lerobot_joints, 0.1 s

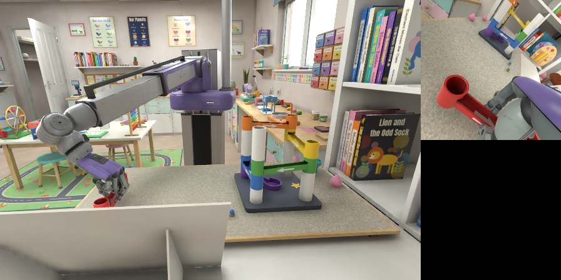R joints 13 79 302 34 -95 -116, 764 -61 83, 0 0 -100, -19 98 0, 20, tips 15 29 122, 24 63 123, 7 64 122, -8 29 70, -16 30 60. Torso joints 695. Base. Camera 1247 318 415, -94 -18 -30, -18 98 -2
{"j1.pos": 12.6, "j2.pos": 78.9, "j3.pos": 301.5, "j4.pos": 33.5, "j5.pos": -94.6, "j6.pos": -115.7, "grip.pos": 21, "thumb_x.pos": 14.8, "thumb_y.pos": 28.5, "thumb_z.pos": 121.7, "index_x.pos": 24.0, "index_y.pos": 62.6, "index_z.pos": 122.9, "middle_x.pos": 6.6, "middle_y.pos": 63.8, "middle_z.pos": 122.0, "ring_x.pos": -8.1, "ring_y.pos": 29.1, "ring_z.pos": 69.8, "little_x.pos": -16.3, "little_y.pos": 30.1, "little_z.pos": 60.2, "t1.pos": 695.2, "forward.pos": 0.0, "left.pos": 0.0, "turn_left.pos": 0.0}

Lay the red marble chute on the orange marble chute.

{"j1.pos": 12.0, "j2.pos": 80.4, "j3.pos": 273.3, "j4.pos": 35.5, "j5.pos": -91.1, "j6.pos": -107.9, "grip.pos": 5, "thumb_x.pos": 17.8, "thumb_y.pos": 44.5, "thumb_z.pos": 116.7, "index_x.pos": 22.3, "index_y.pos": 51.2, "index_z.pos": 119.8, "middle_x.pos": 5.5, "middle_y.pos": 57.8, "middle_z.pos": 120.0, "ring_x.pos": -8.1, "ring_y.pos": 28.1, "ring_z.pos": 65.8, "little_x.pos": -16.4, "little_y.pos": 30.0, "little_z.pos": 58.6, "t1.pos": 695.2, "forward.pos": -0.1, "left.pos": 0.2, "turn_left.pos": 0.0}
